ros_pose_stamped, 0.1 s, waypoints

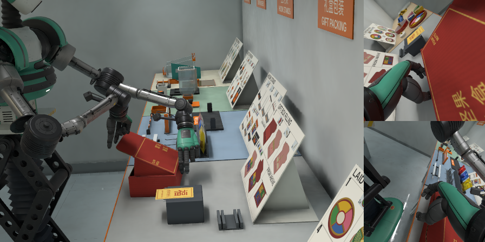R 285 31 171, -25 0 -97, 2 100 0, 45, tips 15 17 124, 24 77 125, 7 77 126, -10 41 66, -22 39 59. L 532 54 58, 0 0 -100, -11 99 1, 45, tips 15 -17 125, 24 -77 125, 7 -77 126, -9 -40 66, -21 -39 59. Base. Camera 676 -1645 697, -8 96 -26, 100 7 -6
right_pose: {position: {x: 0.2849, y: 0.0306, z: 0.1712}, orientation: {x: -0.009, y: -0.992, z: 0.000, w: 0.127}}
right_gripper: {position: 0.0450}
right_thumb: {thumb_x: 0.0154, thumb_y: 0.0168, thumb_z: 0.1245}
right_index: {index_x: 0.0236, index_y: 0.0771, index_z: 0.1251}
right_middle: {middle_x: 0.0065, middle_y: 0.0766, middle_z: 0.1255}
right_ring: {ring_x: -0.0100, ring_y: 0.0405, ring_z: 0.0657}
right_little: {little_x: -0.0216, little_y: 0.0393, little_z: 0.0594}
left_pose: {position: {x: 0.5315, y: 0.0542, z: 0.0582}, orientation: {x: 0.055, y: -0.998, z: -0.003, w: 0.001}}
left_gripper: {position: 0.0450}
left_thumb: {thumb_x: 0.0148, thumb_y: -0.0166, thumb_z: 0.1246}
left_index: {index_x: 0.0242, index_y: -0.0766, index_z: 0.1253}
left_middle: {middle_x: 0.0066, middle_y: -0.0766, middle_z: 0.1255}
left_ring: {ring_x: -0.0095, ring_y: -0.0401, ring_z: 0.0656}
left_little: {little_x: -0.0211, little_y: -0.0391, little_z: 0.0593}
base: {forward: 0.0000, left: 0.0000, turn_left: 0.000}

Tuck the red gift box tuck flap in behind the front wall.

right_pose: {position: {x: 0.2992, y: 0.0299, z: 0.1508}, orientation: {x: -0.010, y: -0.993, z: -0.001, w: 0.121}}
right_gripper: {position: 0.0442}
right_thumb: {thumb_x: 0.0160, thumb_y: 0.0170, thumb_z: 0.1245}
right_index: {index_x: 0.0236, index_y: 0.0772, index_z: 0.1251}
right_middle: {middle_x: 0.0059, middle_y: 0.0773, middle_z: 0.1258}
right_ring: {ring_x: -0.0101, ring_y: 0.0409, ring_z: 0.0653}
right_little: {little_x: -0.0213, little_y: 0.0395, little_z: 0.0586}
left_pose: {position: {x: 0.5304, y: 0.0539, z: 0.0579}, orientation: {x: 0.059, y: -0.998, z: 0.001, w: 0.004}}
left_thumb: {thumb_x: 0.0147, thumb_y: -0.0164, thumb_z: 0.1246}
left_index: {index_x: 0.0232, index_y: -0.0775, index_z: 0.1253}
left_middle: {middle_x: 0.0067, middle_y: -0.0765, middle_z: 0.1252}
left_little: {little_x: -0.0209, little_y: -0.0391, little_z: 0.0594}
base: {forward: 0.0000, left: 0.0000, turn_left: -0.001}
